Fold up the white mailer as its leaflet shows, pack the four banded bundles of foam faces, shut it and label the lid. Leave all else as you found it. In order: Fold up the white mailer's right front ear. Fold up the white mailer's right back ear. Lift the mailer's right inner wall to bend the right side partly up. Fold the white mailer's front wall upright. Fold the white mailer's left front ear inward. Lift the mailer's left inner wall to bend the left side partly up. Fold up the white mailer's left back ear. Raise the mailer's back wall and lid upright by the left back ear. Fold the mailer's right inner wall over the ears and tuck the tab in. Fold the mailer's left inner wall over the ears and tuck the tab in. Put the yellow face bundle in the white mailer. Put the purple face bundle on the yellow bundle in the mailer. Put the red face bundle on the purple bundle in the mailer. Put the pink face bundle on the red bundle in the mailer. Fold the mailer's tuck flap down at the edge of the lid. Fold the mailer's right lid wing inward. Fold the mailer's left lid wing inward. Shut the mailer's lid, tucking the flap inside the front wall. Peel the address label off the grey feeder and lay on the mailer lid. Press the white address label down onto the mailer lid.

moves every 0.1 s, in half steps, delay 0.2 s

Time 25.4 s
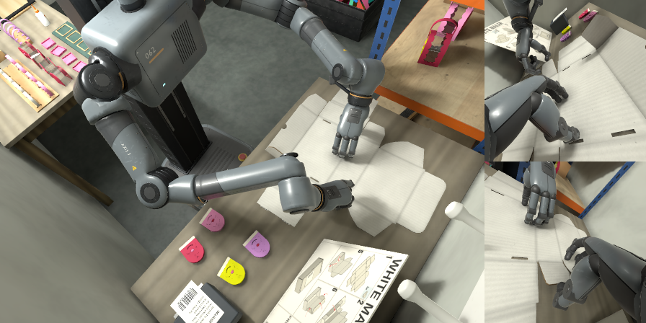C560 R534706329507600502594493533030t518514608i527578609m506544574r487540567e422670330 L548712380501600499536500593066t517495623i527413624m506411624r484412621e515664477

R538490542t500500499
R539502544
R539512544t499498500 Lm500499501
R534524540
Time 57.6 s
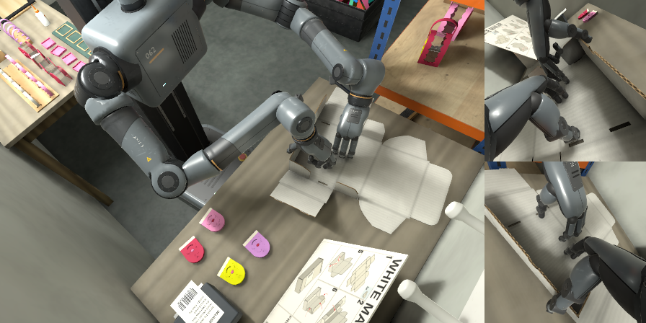C560 R520704365468595508592533477096t518489621i529604624m506607625r487540567e430670335 L548712379501600499536500593065t518495623i527413624m506413624r484412621e515665477

hold
R502524496503502508500 Li500500501m500500501
Rm500499502
Lt502498501
Rt500504501
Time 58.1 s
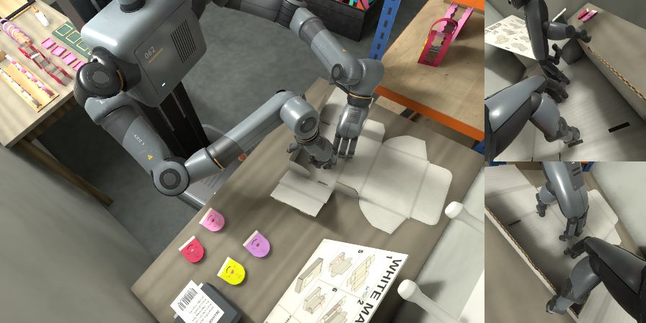C560 R520705365464593509590537477096t518488621i529604624m506608623r487540567e432669336 L548712380501600499536500593065t517495623i527413624m506412624r484412621e515665477

Li500499500
hold
hold
Rm500499502
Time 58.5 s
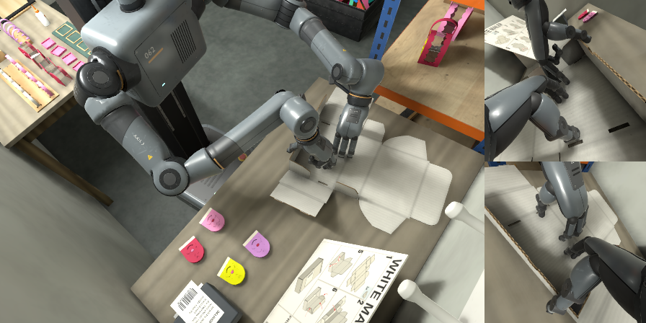C560 R520705365465593509590536477096t517488621i529604624m506607624r487540567e431669336 L548712380501600499536500593065t517494624i527413625m506413625r484412621e515665477

Lm500499500
L502502503t500494500i500504500m500505500r500505500
L503466508t499489500i499509500m500511500r501511500
R502526499 L509430514499496503500t499489500i499510500m500512500r501512500
Rt499504501 L509410522499490503500t499489500i499511500m500512500r501512500e514464534
Rm500500501 L503428527500480504500t500491500i499511500r501510500
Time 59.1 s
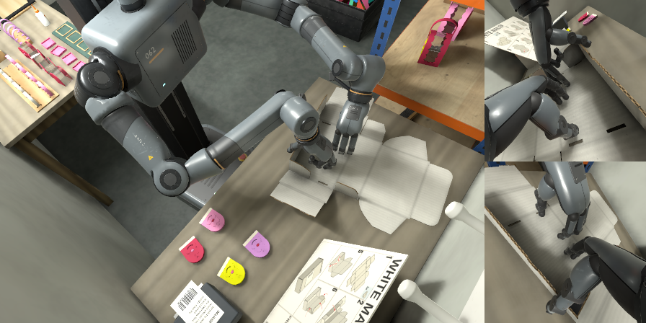C560 R521705365465593509590536477096t518488621i529604624m506607625r487540567e431669336 L548706381500600500536500593051t517487624i527419625m506420625r484419621e515664478

R499524498505500511500 L495454522500468504500t500492500i499506500m500505500r500505500
L487480517500462507500t500497500i500505500m500504500r500504500
L485490514500462507500t500500499m500501500
L485494514499462506500t501490498i499508498m500504499
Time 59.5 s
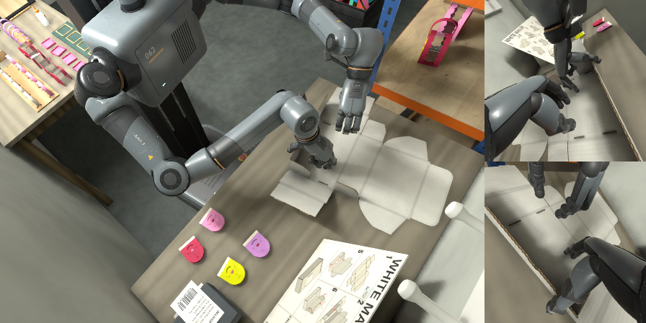C560 R521704365465593509590536477096t517488621i529604624m506607625r487540567e432669336 L547692386498600499519501598030t517476624i526430625m506429625r485430621e517659486

L484496512499460506500t500498500i500501500m500501500
L484498512497460507500t500495499i500503499m500502499
Rt499504501 L483500511497462507500t499503501i500497500m500500501
L483502511500462507500i500498500m500500501
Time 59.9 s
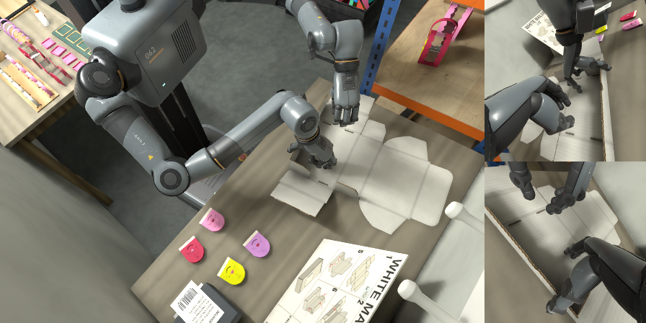C560 R521704365465593509590536476096t517488621i529604624m506607625r487540567e432669336 L543690389495600497489503599022t517472623i525434625m506432624r486432621e514659496

L485502510500460507500t500503501m500500501
L485500510499460506500m500500499
L483500511499462506500m500500499
Rt498505501 L484502512500462507500
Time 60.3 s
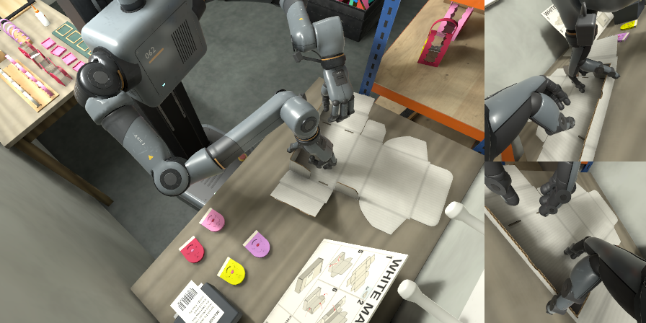C560 R521704365465593509590536476096t517487621i529604624m506607625r487540567e432669336 L538689392492600494461503592025t517474624i525432625m506432625r486432621e510661502

L484502512500462507500
L485500510499462506500
Rm500500501 L483502511499460506500
L483508511500460507500
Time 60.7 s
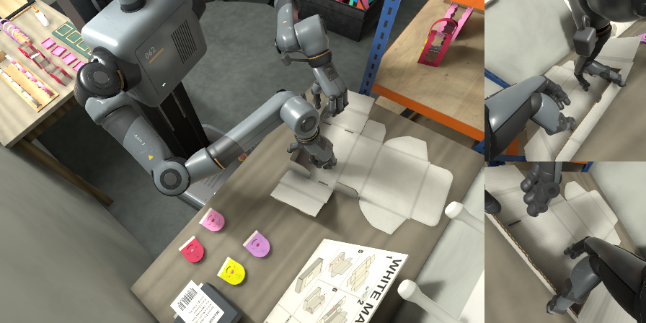C560 R521704365465593509590536476096t517488621i529604624m506607625r487540567e432669336 L533688395491599490436502577025t517474624i525432625m506432624r486432621e507664505

L483518511500460507500
Rt499504501m500499500 L488532507499470506500
L495548503499484503500
L502554499501494502500
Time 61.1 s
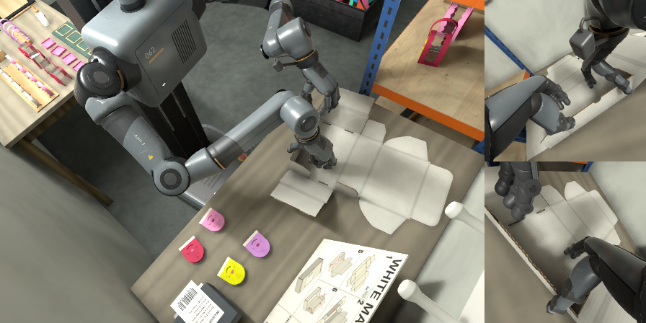C560 R521704365465593509590536476096t517488621i529604624m506607625r487540567e432669336 L529690397491599486417500556025t517474624i525432625m506432624r486432621e505668505

R501524497 L503546498
Rm500499502 L503528498
hold
L505506497
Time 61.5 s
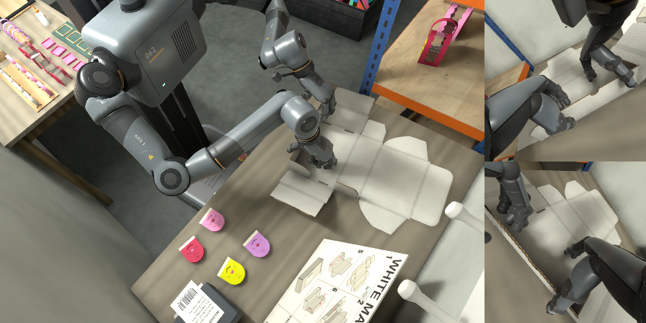C560 R521705365464593509590537476096t517487621i529604624m506608623r487540567e432669336 L528699398491599486414499552025t517474624i525432625m506432624r486432621e501672506

hold
Rm500499502
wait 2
L508506497
Rm500499501 L511506495
L508506495
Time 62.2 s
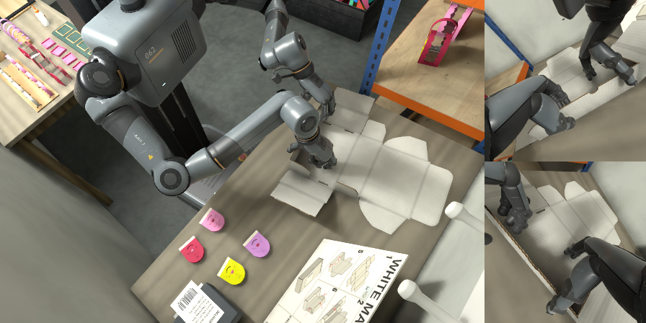C560 R521704365465593509590536476096t517487621i529604624m506607625r487540567e432669336 L528700398491599486415499552025t517474624i525432625m506432624r486432621e501673506

hold
hold
hold
hold
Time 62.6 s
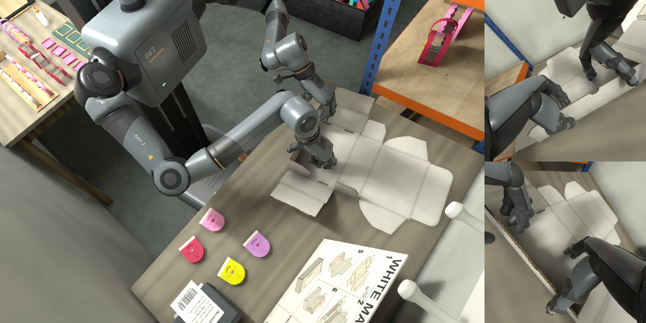C560 R521705365465593509590536476096t517487621i529604624m506607625r487540567e432669336 L528700398491599486415499552025t517474624i525432625m506432624r486432621e501673505

hold
Lt500495500i500503500m500503500r500504500
Lt500494500i500504500m500504500r500505500
Li500505500m500504500r500505500
Lt500495500i500505500m500505500r500505500
Lt500495500i500505500m500505500r500505500
Lt500495500i500505500m500505500r500505500
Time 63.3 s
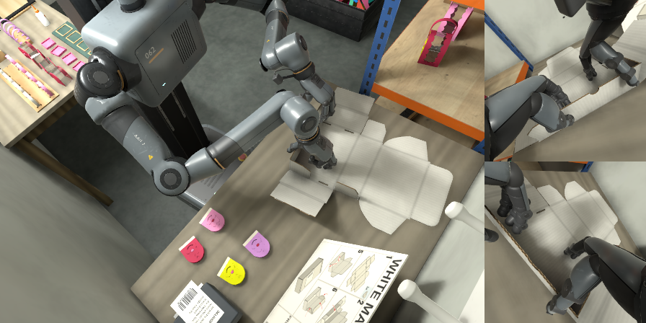C560 R521705365465593509590536476096t517487621i529604624m506607624r487540567e432669336 L528700398491599486415499552016t517469624i525437625m506436624r486437621e501673505

Lt500495500i500505500m500505500r500506500
Lt500495500i500505500m500505500r500506500
Lt500495500i500505500m500505500r501506500
Lt500495500i500502500m500505500r500502500
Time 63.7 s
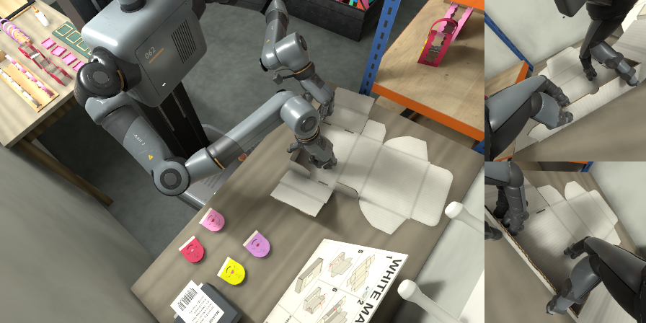C560 R521705365465593509590536476096t517487621i529604624m506607624r487540567e432669336 L528700398491599486415499552004t517463624i524442625m506442624r487443621e501673505

Lt500497499i500502499m500501500r500502499
Lt502485494i499509497m500503498r500504498
Lt503474487i499515493m500507495r500506498
Lt504469484i499518492m500509495r500506497
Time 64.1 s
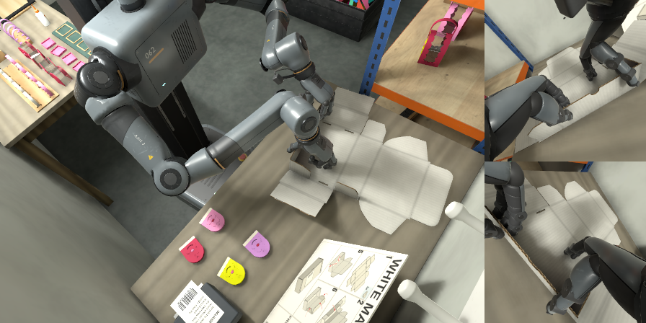C560 R521705365465593509590536476096t517487621i529604624m506607624r487540567e432669336 L529700397491599486415499552000t517461624i524444625m506445625r487445622e501673505

hold
Li499518492m500509496
Lt505470485
hold
R499522498503500508500
R494512499501498502500
R490502499500496493500m500498501
R488492500499496487500
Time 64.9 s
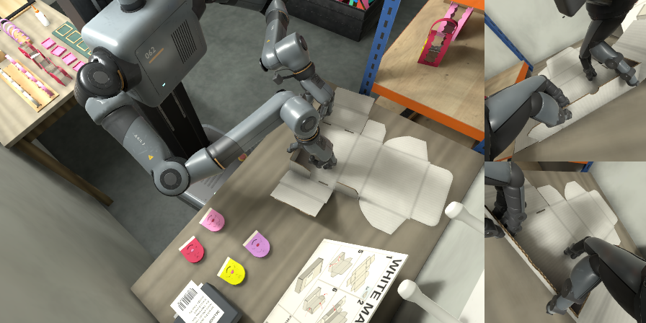C560 R521705365465593509590536476096t517487621i529604624m506607625r487540567e431669336 L529700397491599486415499552000t517459623i524445625m506445624r487446621e501673505

R488484500499496487500m500500499
R493488500499498494500t501498500
R494496499499500498500t501496500 L496502498
R487502494500500500500m500501500 L486502492
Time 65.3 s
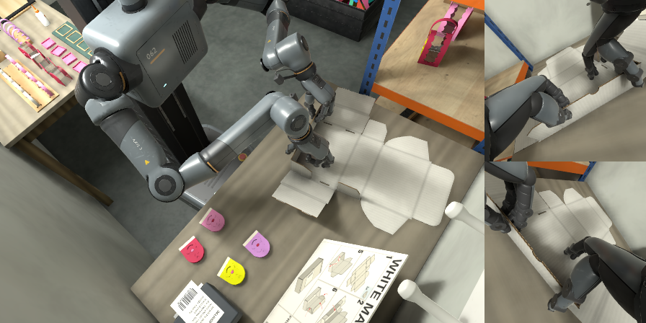C560 R519703365473596506594527478096t516492622i529604624m506606625r487540567e426671333 L529700397490599486415499552000t517459623i524446625m506446624r487446621e501673505

R471502488t500498500 L471502488500498500500
R452502480 L451502481r500504498
R440500476500498500500 L439502477501498502500
R431500473 L429500474501498502500
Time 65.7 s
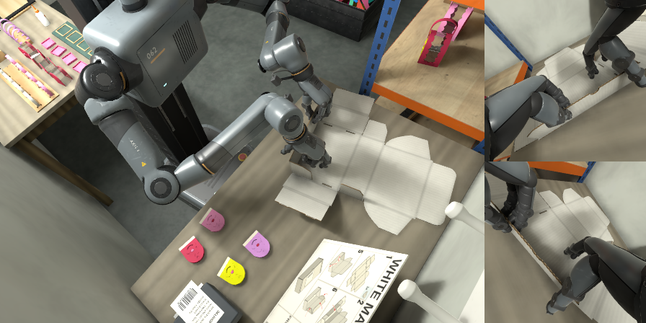C560 R515703363474596506594526478096t517487622i529604624m506607625r487540567e423672332 L526701396491599486414499552000t516459623i524446625m506446624r487447621e501674504

R430500471 L428500472t505469484r500501500
R439500474501498502500 L437500476500498500500e498516466
R453500482 L451502481e499510472
R468500490 L466502488
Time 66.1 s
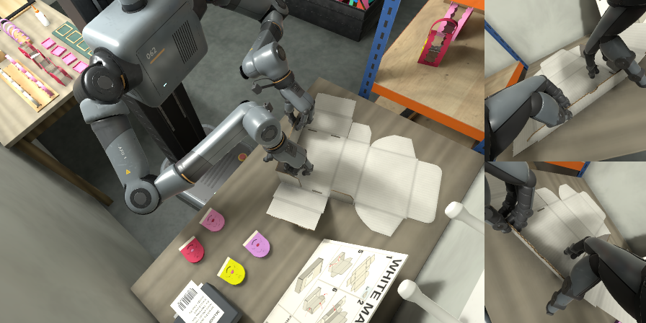C560 R501702357475597506594526479096t517487622i529604624m506607625r487540567e409674327 L512701390491599486414499550000t517460623i524446625m506446624r487448620e500679497

R479502492498498501500 L479504492
L488510496
L494516499
R500500500
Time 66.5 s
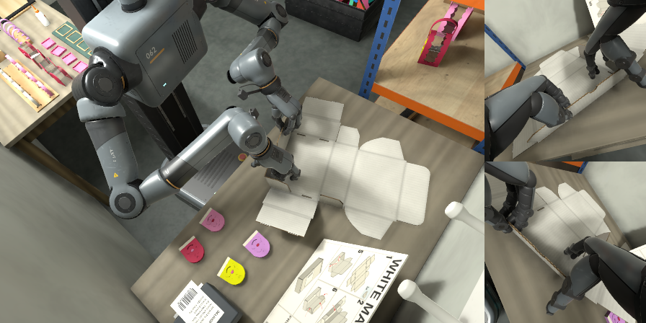C560 R494703354474596505594526480096t517487622i529604624m506607625r487540567e401674325 L504701387492599485413500549000t517460623i524445625m506447624r487448620e499681493

L500516500
R501502497 L501516497
hold
R505502497 L502514499
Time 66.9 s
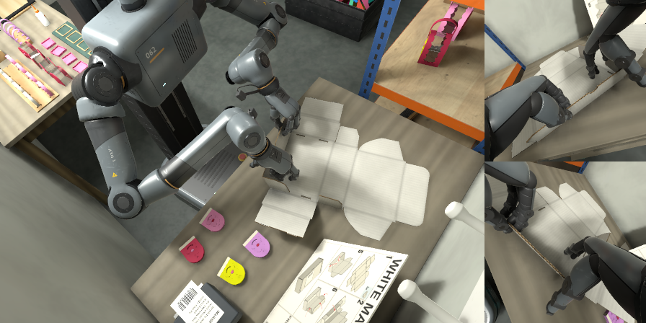C560 R493702354474596505595526481096t517487622i529604624m506607625r487540567e401673324 L503701387492598485413501549000t517460623i524446624m506447623r487449620e499682493

R517502497500496500500 L508514495
R528500496502490499500 L516514492
R545500496502486499500 L520514490m500506498r500502499
R551506491502484503500 L518516491
R546518490502490511500 L513516494
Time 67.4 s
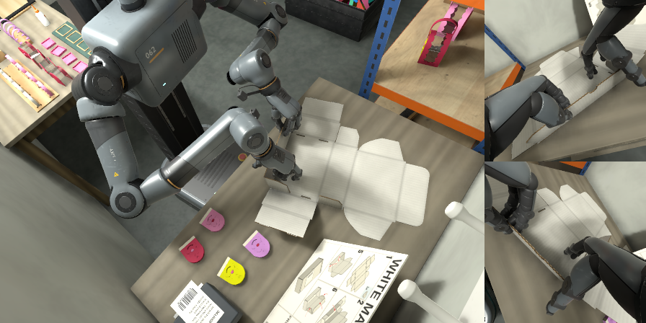C560 R496702354474597504595526484096t517487622i529604624m506607625r487540567e403673325 L504701387492598485413500549000t517460623i524446624m506448623r487449620e499681492

R531526490501496516500
R517526494503500519500 L503518501
R508524497502500518500t500509504 L501518502502500503500
Rt500512505 Li498520490m500507496r500503499
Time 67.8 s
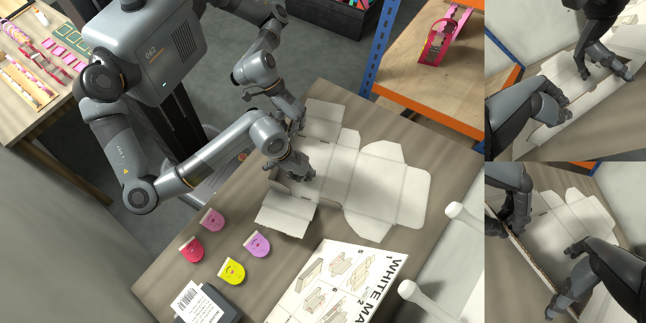C560 R504704353467594503594533492096t517479619i529604624m506607625r487540567e413671326 L507701385492598485413500549000t517459623i524445625m506447624r487448620e500681491

Rt500514505 L497518502
Rt500515505m500502501
R499522498t500518506m500502501 Lt504472486m500508496r500504498
Rt500521507m500502501 Lt502481492i499514495m500506498r500503499
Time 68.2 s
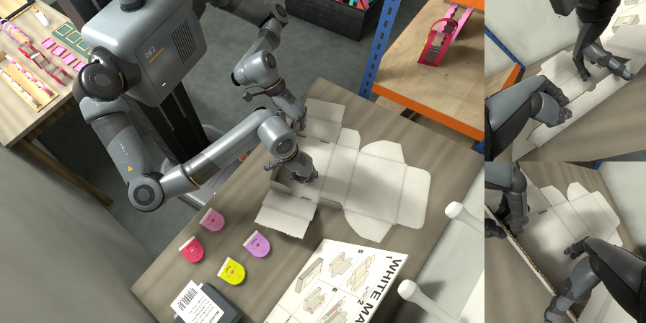C560 R505705352463593502592537492096t517478618i529604624m506606624r487540567e416670327 L507701385492598484413500549000t517458623i524444625m506446624r487448620e500681491

Rt500523508m500502501 Lt500496499i500504499m500502500r500501500
Rt500525509m500502501 Lt500501500i500499500m500499500r500499500
Rt501527509 Lt500502500r500499500
Rt501528508 Lt500503500i500500499m500499499r500499499
Lt500503500i500500499m500499499r500499499
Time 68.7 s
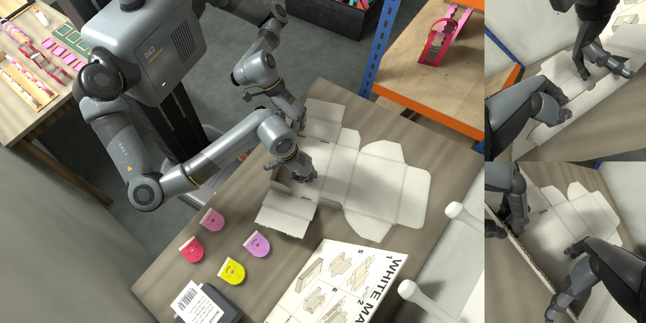C560 R505704352462593502592538492096t517480618i529604624m506607624r487540567e416670327 L507702386492598485413500549000t518458623i525440626m506443625r487445621e500681492

Lt500508500i500496499m500495499r500495500
Rt500522505 Lt500514501i501490499m500489500r499489500
Rm500499501 Lt499514501i501488499m500487500r499489500
Lr499489500
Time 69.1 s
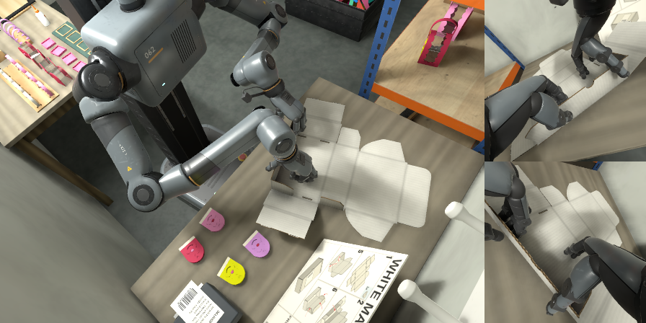C560 R505704353463593502593537492096t517487622i529604624m506609624r487540567e416670327 L506702386491599485413499549010t518463623i525436625m506438624r486441621e500681492

Rm500497501 Lt499505500i500499500m500498500r499494500
R501526497503502508500 Lr500498500
Rt502520504m500496501 Li500504501
Rt502520505 Lt500501500i500502500
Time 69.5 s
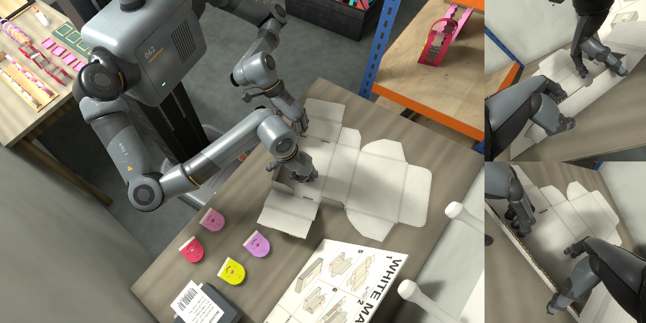C560 R505704353463593502592537492096t516488622i529604624m506610624r487540567e416670327 L506703386491598485413499549031t517475624i526426624m506428624r485430621e499681492

Rm500495502 L504496495i500501500
Rt502519505 L504470495
Rt502522505m500494502 L506448499502504499500
L509444506502516496500
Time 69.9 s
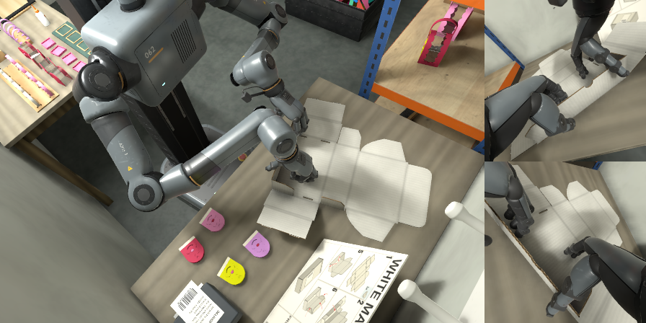C560 R505704353462593503592538492096t516485621i529604624m506610624r487540567e417669327 L506701386491598485413499549030t517476624i526430625m506430624r485430621e500681492

Rt502524506m500494501 L511456514503526493500
Rt502527507m500496501 L516476521504532491500e517466542
Rt502526507 L517496523504536491500
Rt502524506 L516506521504536491500
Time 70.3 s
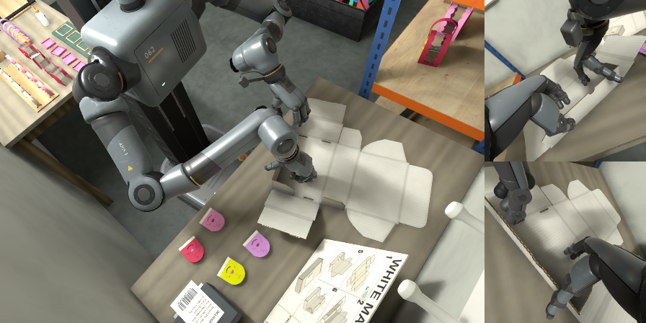C560 R505704352461592503592539492096t517484620i529604624m506605625r487540567e417669327 L507690388493599487420502561030t517476624i526430625m506430624r485430621e503678492

Rt501520504m500499501 L516508521503536489500
Rt501518503 L514508522504536488500
Rt501517503m500500501 L513508520504534491500
Rt501516503m500501500 L511506514503528493500
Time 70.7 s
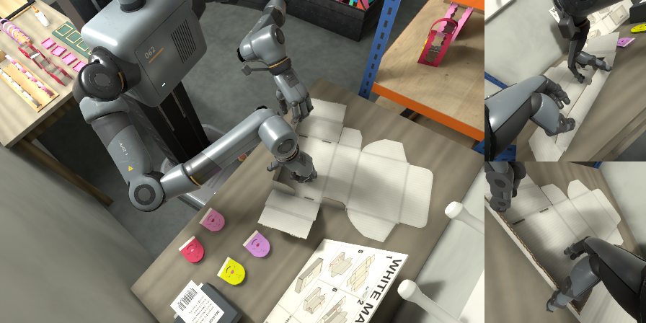C560 R505704352461592503592539492096t518490623i529604624m506604625r487540567e417669327 L510690394498600491440506580030t517476624i526430625m506430624r485430621e504671503

Rt500514503m500502500 L512506511503522493500
L509506506502514496500
Rt500513503m500503500 L508504502502510499500
Rt500513503 L507504500
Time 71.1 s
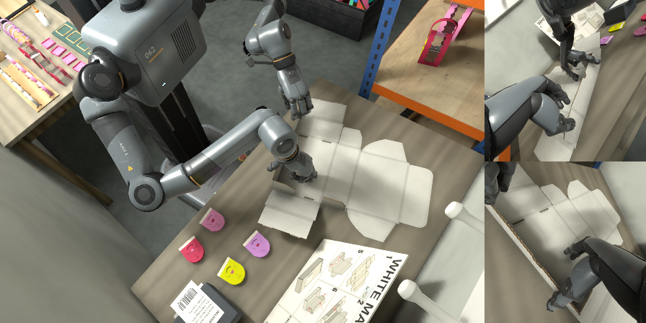C560 R505704352462592503592538492096t517490623i529604624m506604625r487540567e417669327 L511691398503600493457507590030t517476624i526430625m506430624r485430621e503665511

R499524498m500504500 L505504497
Rt501513503m500505500
Rt501512503
Rm500506499
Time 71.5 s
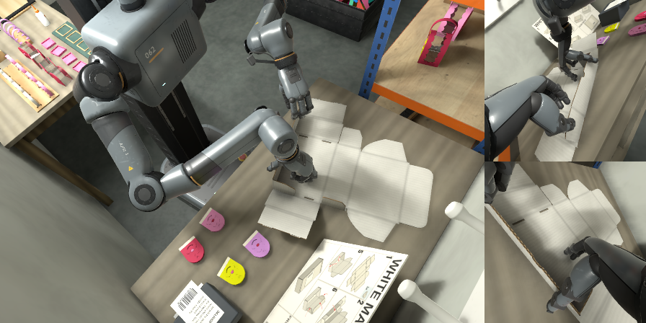C560 R505704352462592503592538491096t517489622i529604624m506604625r487540567e417669327 L512691398503600493460507591030t517476624i526430625m506430624r485430621e503664512

Rt501511503m500507500 Li500499500
Rm500507499 Lt500507501i501492502m500507496r500503499
Rm500508499 Lt500519502i502480503m500518483r501516490
Lt501528500i503472500m500525465r502529469
Rm500509499 Lt501528498i503474497m500519458r502527457
L506504499t500520496m500507473r500512462
Rt501512503m500510499 Lm500502488
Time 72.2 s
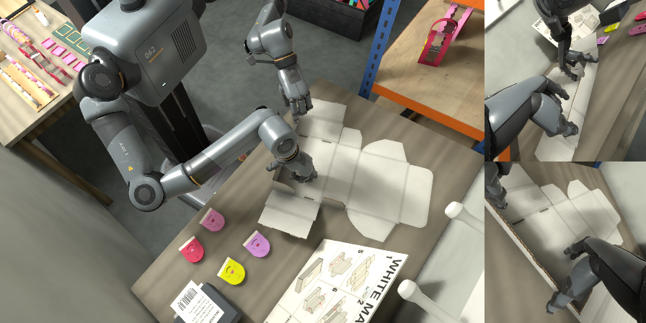C560 R505704352462592503592539492096t517488622i529604624m506604625r487540567e417669327 L512691398503600493460507591047t517493625i527411627m506448606r487447609e503664512

Li500498499m500500495r500500491
Rt500511503m500511499 Lm500500496r500500494
Lt500501500m500500497r500500496
Rm500511498
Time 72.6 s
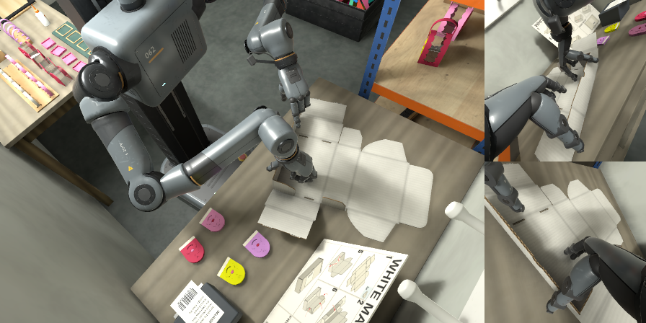C560 R505704352462592503592539492096t517489622i529604624m506605625r487540567e417669327 L512691398503600493460507591069t517512622i529395624m506456579r487459572e503664512

Rm500512498
Rt501511503
Rm500513497 Lt500498501i500499500
R501528497 L512516500t500493502i499505500
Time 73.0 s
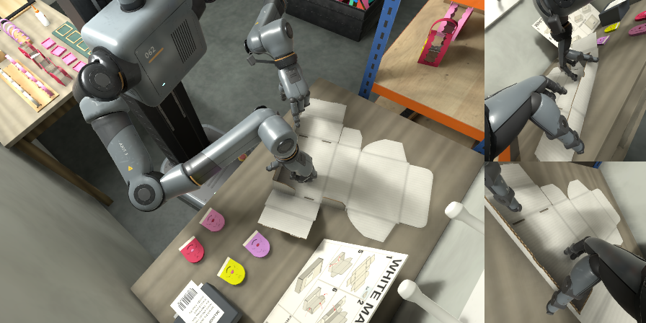C560 R505704353462592503592538491096t517488622i529604624m506605625r487540567e417669327 L512691398503600493460507591069t517513622i529399625m506456575r487460567e503664512

R501532497 L521534503t500489502i499510500
Rt501510502m500514497 L525554506t500486501i499511499
L522568505t500490500i499509494
Rm500515497 L517568501500498500500i499511487
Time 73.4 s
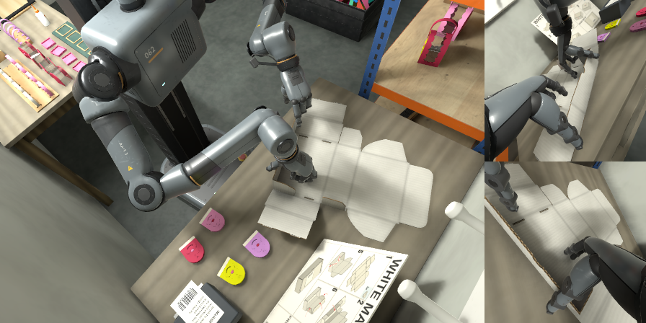C560 R505704353462592503592538491096t517488622i529604624m506605625r487540567e417670327 L514695399503600493460507591057t517506624i528407625m506456575r487460567e502664513

Rm500516497 L511556498i499510485
Rt500508502m500517497 L518534491t500499496i500503493
Rm500518497 L534516483500502500500t500494492i500502496
Rt500506501m500518496 L550508474501512502500t500489485i500501498
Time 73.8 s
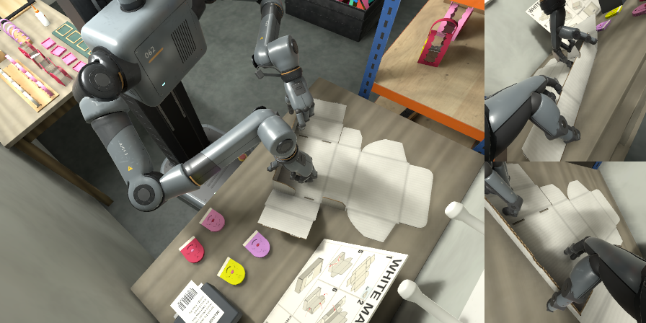C560 R505705353463593502592537491096t517490622i529604624m506604625r487540567e416670327 L516708400503600494459507591041t517497624i527421611m506456575r487460567e498668515

Rt500504501m500519496 L555506463501522502500t500488495i499505498m500500499r500500499
Rt500503500 L549504450500528500500t500489505i499511497m500500497r500500497
Rt500501499m500520496 L536502437500528500500t501484508i499515495
Rt500501500 L516504428500530500500t499510505i500496500m500500501r500500501
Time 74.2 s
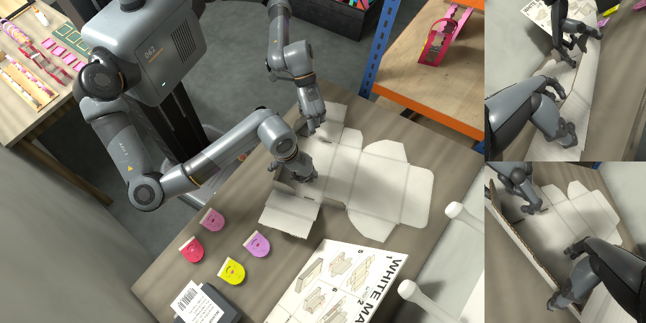C560 R505705352463593502592537491096t517491622i529604624m506604624r487540567e416670327 L525709394502600494469507595030t517486614i527424609m506456575r487460566e503667510

Rt500501500 L498504426500530500500t500507492
Rm500522495 L478504431500528500500t499508481
L462504439500528500500t500502482
Rm500523495 L447502453498528501500t500502488
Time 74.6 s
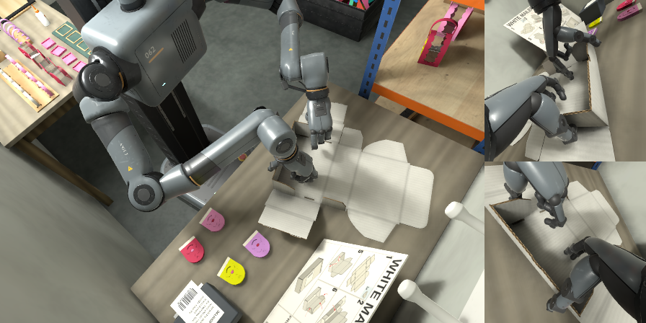C560 R505705353463593502593537491096t518490622i529604624m506604625r487540567e416670327 L527709380501600493491507599032t517488618i527424609m506456575r487460566e510666497

Rt499502501m500524495 L439502467499526503500
Rm500524494 L450504484501516502500
Rm500524494 L468502494500506500500t499507494
Rm500524493 L486504497500502500500
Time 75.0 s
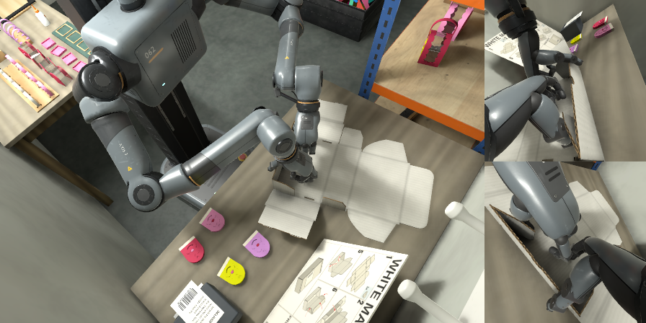C560 R505705353464593502593536491096t518490622i529604624m506604625r487540567e416670327 L514708371499600493511507599028t517484607i527422609m506456575r487460567e512667487

Rm500525493 L499504498t500507495
Rt498504501 L504484500t501507495
Rm500525493 L508458505t501507495
L515436517500498500500t501507495
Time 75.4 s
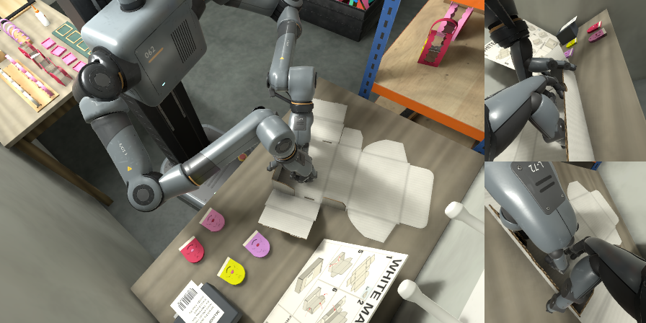C560 R505705353464593502593536491096t518489622i529604624m506605625r487540567e416670327 L511708371500600493512507599029t516485607i527422609m506456575r487460567e512667487

Rt498503500 L524426527502494499500
Rm500526492 L543448549502486496500e507458552
L559480567501480494500t500502498
Rt499501500 L566500579501478494500t500500499
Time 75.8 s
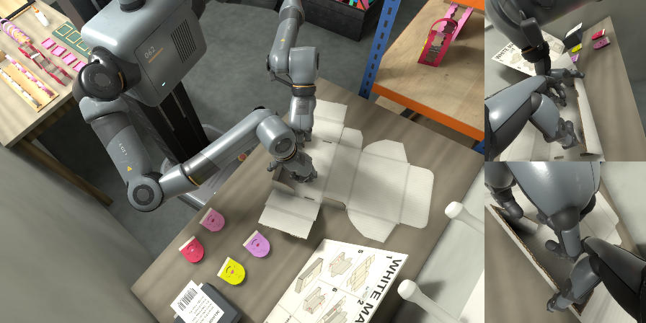C560 R505705353464593502593536491096t517490622i529604624m506605625r487540567e416670327 L513695375500600492511507599030t517486608i527422609m506456575r487460567e514662490

L569506580500478493500t500499500
Rm500527492 L568506578500478493500
L567506576500476493500
L567506576500476493500
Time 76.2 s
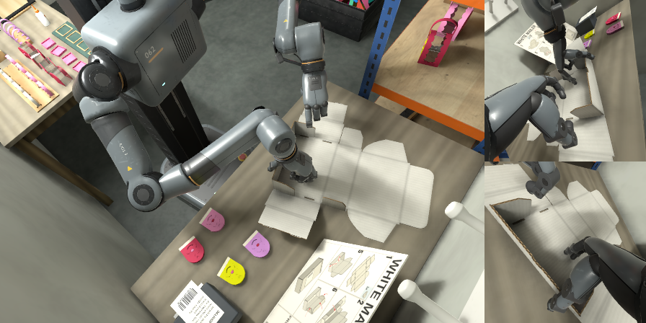C560 R505705353464593502593536491096t517491622i529604624m506605625r487540567e416670327 L527692394508599493493508599029t518485608i527422609m506456575r487460567e511654507

L569508577500478493500
Rm500527491 L566520572501478494500
Rm500528491 L559538564501480494500
Rt500501500 L544568543502486496500
